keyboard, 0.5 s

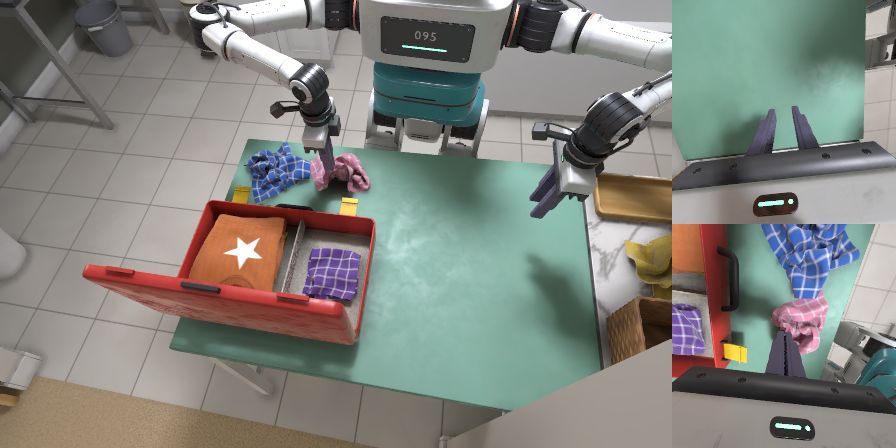R -96 831 662, 4 100 0, 19 -1 98, 2. L 352 780 481, -13 99 2, 19 0 98, 30. Base. Camera 932, -8 86 50, 100 9 0

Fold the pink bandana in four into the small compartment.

R> d22 r73 w6 k1 l4
